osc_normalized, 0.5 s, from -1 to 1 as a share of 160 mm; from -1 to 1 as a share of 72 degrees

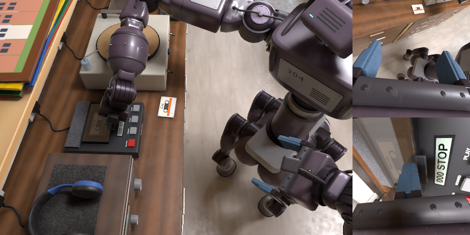R 671 -431 86, 31 -29 -90, -64 64 -43, 0. L 553 90 379, -5 -81 -58, -94 -17 31, 94. Camera 853 118 892, -38 -41 -83, -73 68 0

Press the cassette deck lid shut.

[-0.108, 0.109, 0.301, 0.002, 0.002, 0.000, 0.15, 0.000, 0.000, 0.000, 0.000, 0.000, 0.000, -1.00]
